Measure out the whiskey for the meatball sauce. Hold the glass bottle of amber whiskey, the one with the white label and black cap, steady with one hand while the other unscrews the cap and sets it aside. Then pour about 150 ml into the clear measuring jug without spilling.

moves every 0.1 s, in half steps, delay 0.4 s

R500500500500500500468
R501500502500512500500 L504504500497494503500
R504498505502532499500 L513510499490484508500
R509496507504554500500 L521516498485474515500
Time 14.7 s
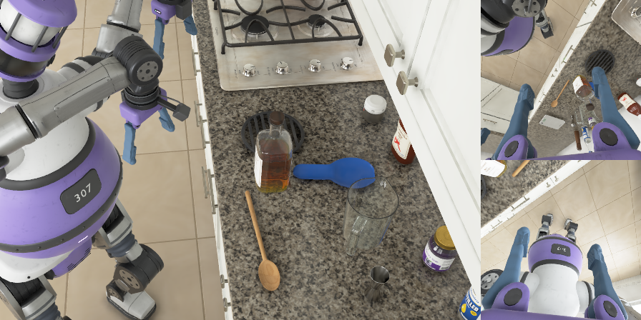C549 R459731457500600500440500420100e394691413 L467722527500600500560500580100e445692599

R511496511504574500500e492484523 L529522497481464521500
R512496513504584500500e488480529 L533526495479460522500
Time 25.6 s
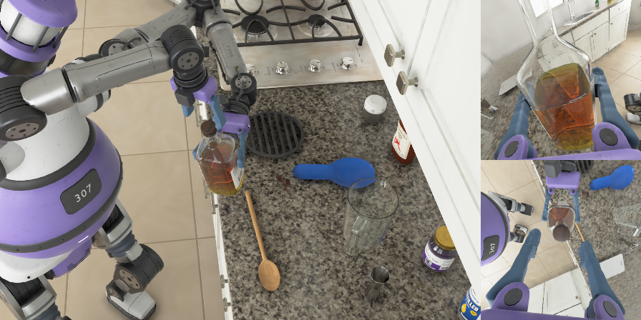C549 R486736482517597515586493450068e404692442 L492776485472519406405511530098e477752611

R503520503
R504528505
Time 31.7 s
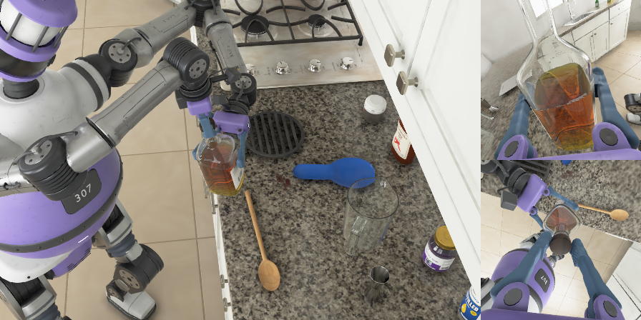C549 R488744484517597515518512402034e419716428 L492776485472519406405512530098e477752611

R544532408494504500500 L553496487502500514500
R543544415493502499500 L566496482501498519500
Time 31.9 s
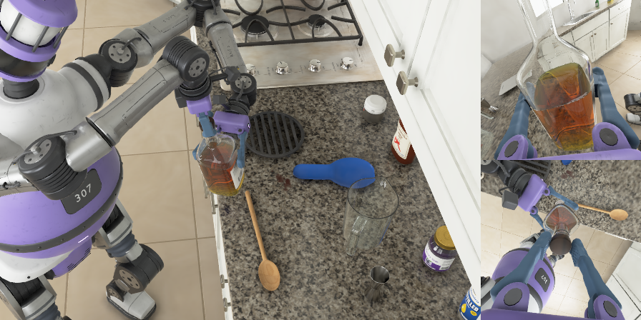C549 R487740483517597515518512402034e419714428 L492776485472519406405511530098e478752611

R537560426493502499500 L570494482502498521500
R531574438493502499500 L569492483502498521500
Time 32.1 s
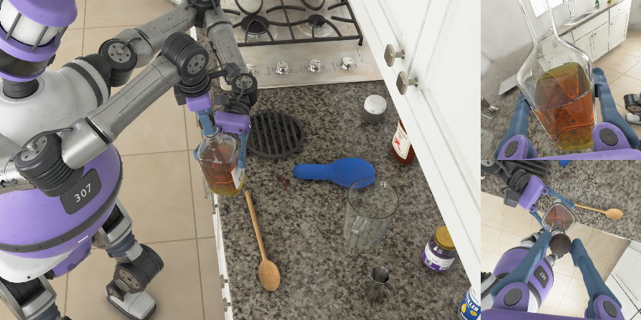C549 R490739476517598514518511402034e419715426 L495776485472519406405509530098e479753609

R523588452496502500500 L569492483502498521500
R515596463496502500500 L569492483502498521500e533514458
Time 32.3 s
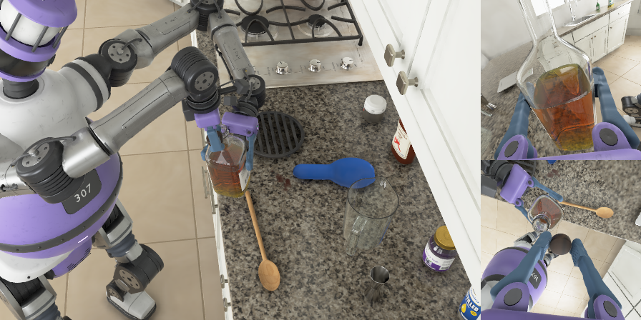C549 R494742468516598512517509402034e419716425 L499776484471518406405504530098e481755607

R512600471496502500500 L569494483500498522500e532510457
R513600473496502500500 L567492483501498523500
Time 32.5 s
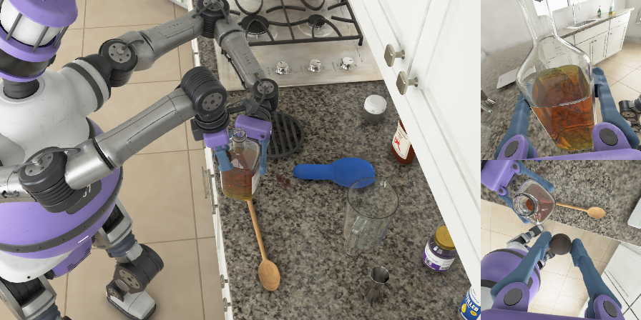C549 R499751458517598509516506401034e420722420 L509776481469516406405494530098e487759601

R511600474 L563494485504498524500
R511600474497500499500 L557492487502496525500
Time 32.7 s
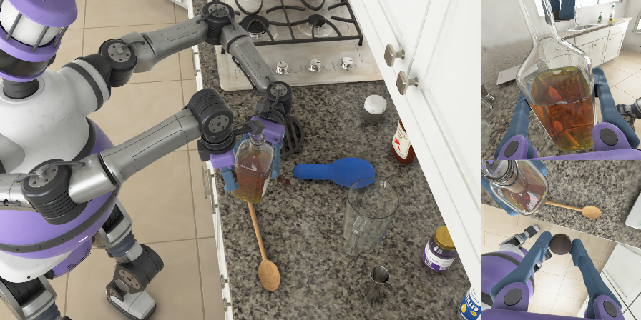C549 R502761453517598507515505401034e421727416 L517776479468514406406486530098e491761596

R512596476497502499500 L549492488501496523500
R510590483497502499500e506536498 L544490491501498523500
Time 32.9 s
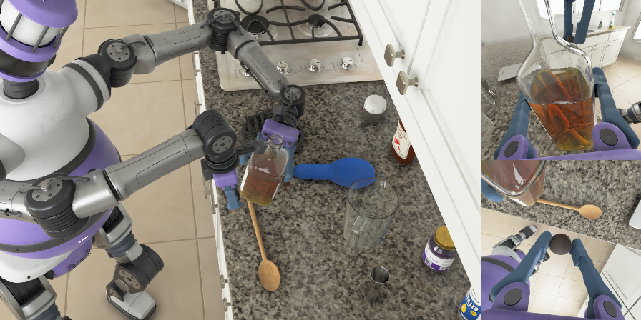C549 R503772450517598505515503401034e422733414 L525776478467512406407477529098e494762591

R509578490497500499500e505532502 L540492492502498525500
R507564495 L536494494502498527500
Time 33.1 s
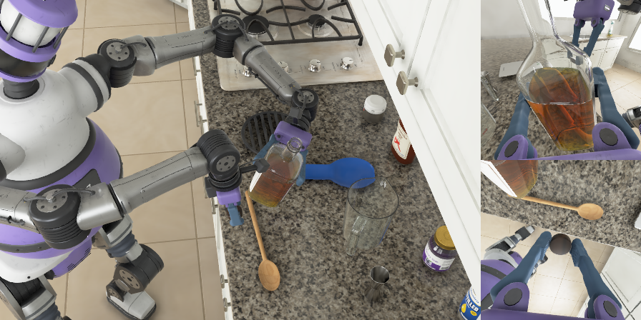C549 R505784447517598504515502401034e422738412 L532776476467510406410468529098e497763586

R506550498 L536492492502498525500
R504540500 L534492493504498524500
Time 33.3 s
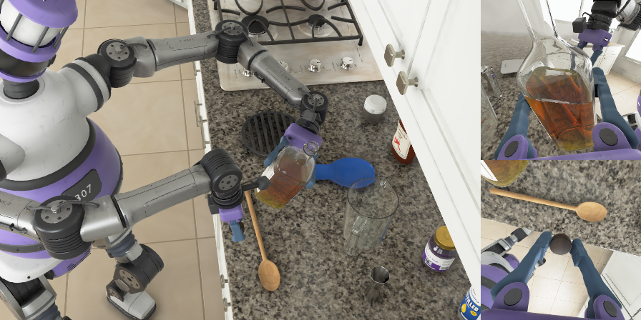C549 R506794445517599503514501401034e423743411 L537775475467507406413460528098e499764582

R503534501 L528492495502498521500
R503528501 L520492496500498515500
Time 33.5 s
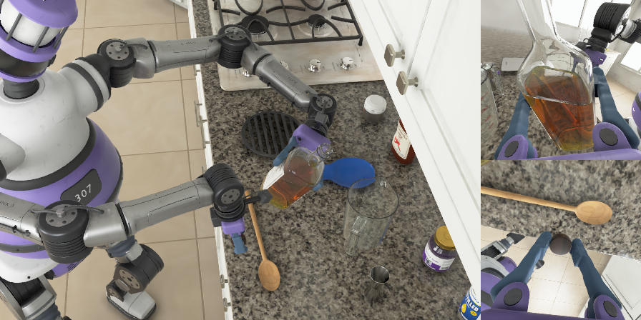C549 R507803444517599503514500401034e424747412 L542775474467505406417451527098e501765578

R503520501 L509494496501500508500
R501514502 L502494499502500504500
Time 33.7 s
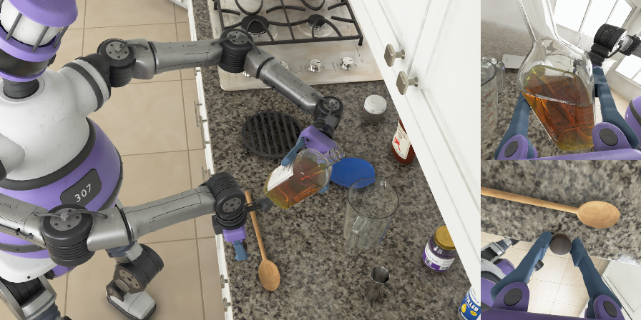C549 R508808443517599502514500401034e424749413 L546775473467502406422444526098e502766574

R498506501 L498494501
hold
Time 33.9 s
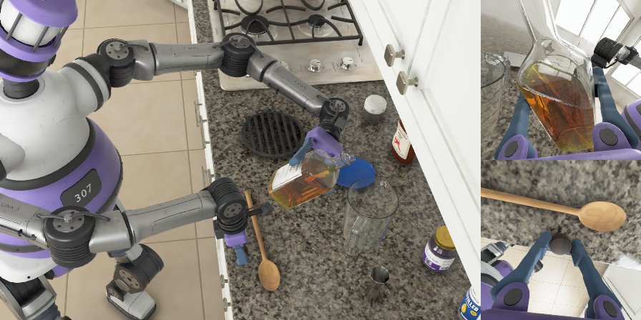C549 R508811444517598502514500401034e424750413 L548775473467501406425439525098e503766573

hold
R500500500500500500522
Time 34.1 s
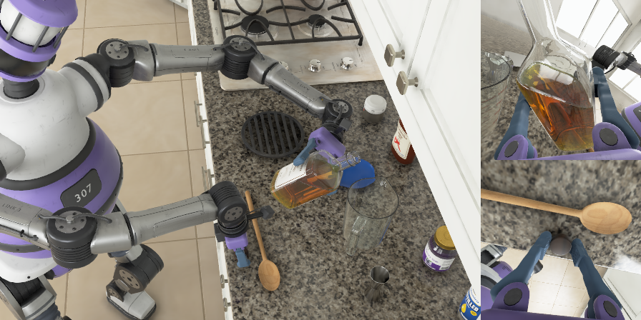C549 R509814444517599503514500401034e424752414 L550775472467500406427437525098e503766571

hold
R498498501
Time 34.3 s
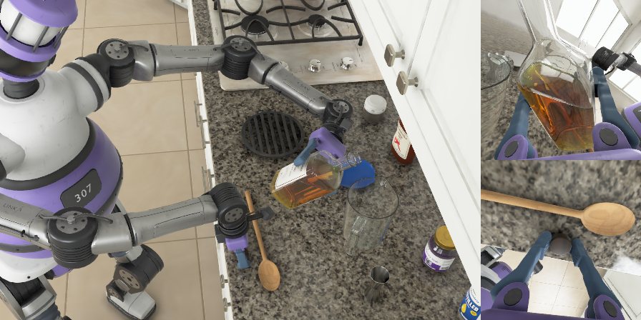C549 R509815444517598502514500401034e425752414 L550775472467500406427436525098e503766571

hold
hold
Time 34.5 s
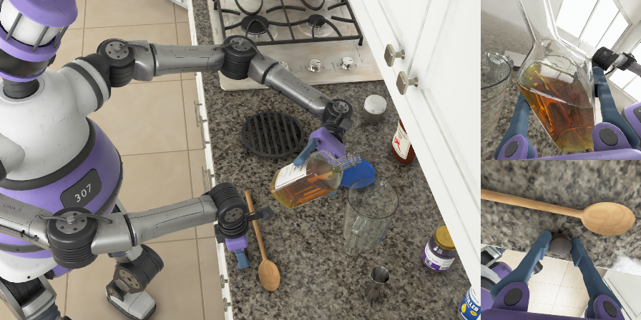C549 R509815444517598502514500401034e425752414 L550775472467500406427436525098e503766571

hold
hold
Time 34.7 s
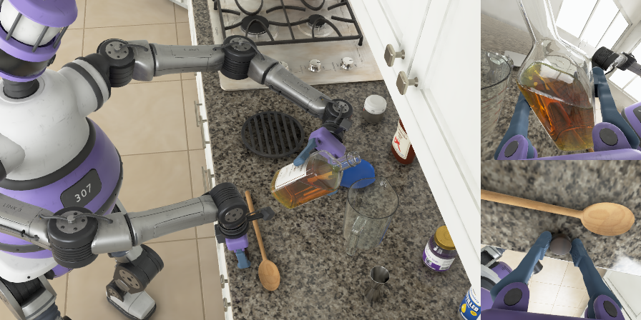C549 R509815444517599502514500401034e425752414 L550775472467500406427436525098e503766571

hold
hold
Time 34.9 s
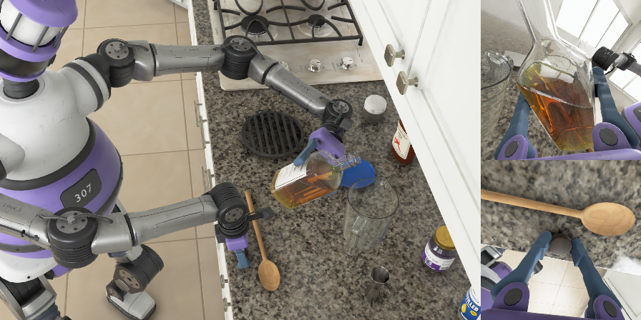C549 R509815444517599502514500401039e425752414 L550775472467500406427436525098e503766571

hold
R496488500 L498496501501500508500
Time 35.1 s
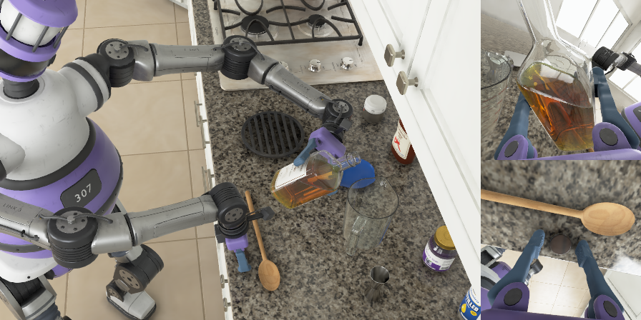C549 R509815444517599502514500401056e425752414 L550775473467500406427436525098e503766571

R491474499 L496498502504500516500
R487460499501500493500 L494502500507500521500
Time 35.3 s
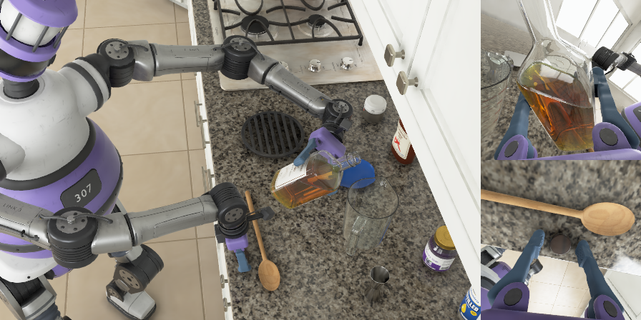C549 R509815444517599502514500401056e425752414 L550775472467500406427436525098e503766571

R484454498502502484500 L492502501509500527500
R485454495502502478500 L494502500510500529500
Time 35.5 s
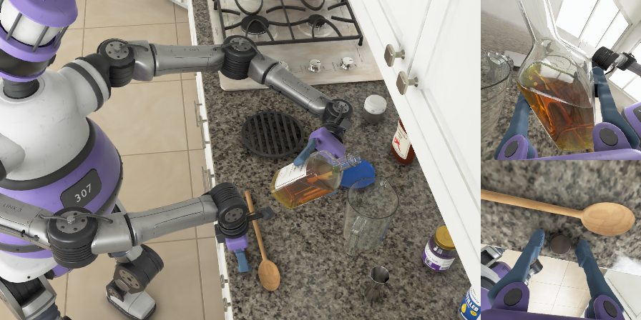C549 R509815444517599502514500401056e425752414 L550775473467500406427436525098e503766571

R487458499503500475500 L496500502510500529500
R487460499504500472500 L498500501511500528500
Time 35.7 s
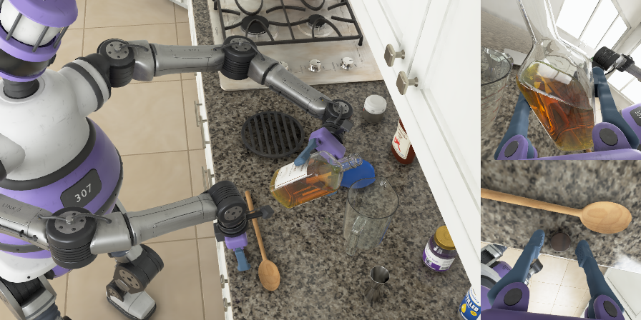C549 R508811444518598502514500401056e423749411 L550775473467500406432431524098e503766572

R488462498506500472500 L498498501511500528500
R489468500505500476500 L497496499510500529500
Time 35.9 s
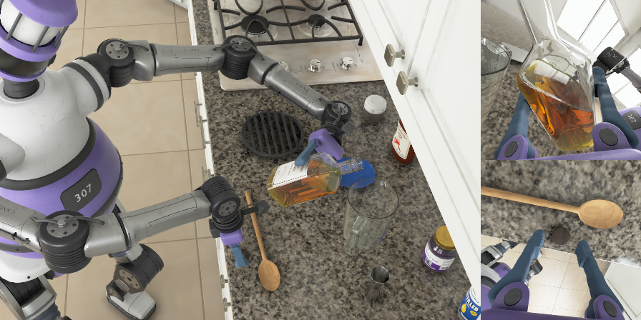C549 R506806443525597503513500401056e420746404 L549776473467500406439423521098e503766572

R492476501504500483500 L498494501510498529500
R496486500501500491500 L498492501508498525500
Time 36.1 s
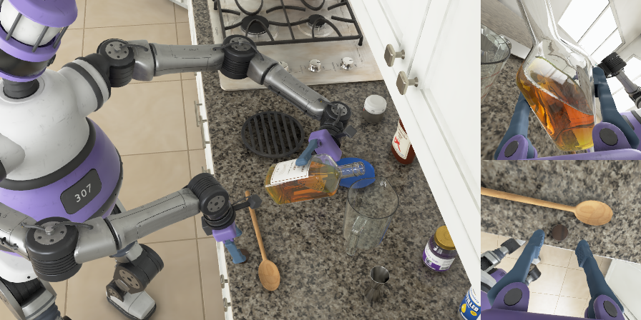C549 R505802443535594504513499401056e416744398 L549777473467500406448417518098e503766572

L496490502505500517500
L496490500502502510500
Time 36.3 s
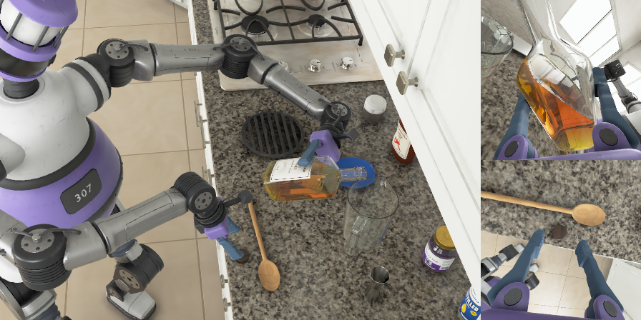C549 R504798443544589506513500401056e413742394 L549777473467501406457411515098e503766572

L498492501
hold
